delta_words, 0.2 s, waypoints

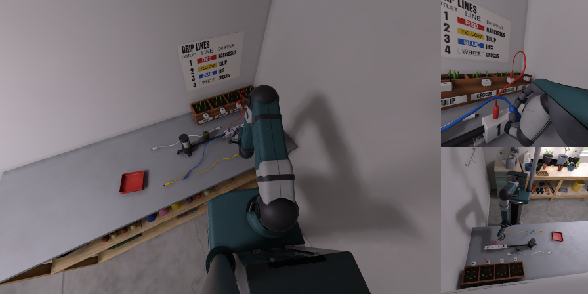R 94 796 603, -44 71 55, 50 -32 81, 2, tips 17 34 106, 19 57 107, 7 45 62. Base. Camera 1742, 0 85 52, 100 0 0

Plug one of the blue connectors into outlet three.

R right 21 up 6 away 29 tipaway 4 cw 6 tipleft 10 close 2t502510495i502490494m500500500 B500500500
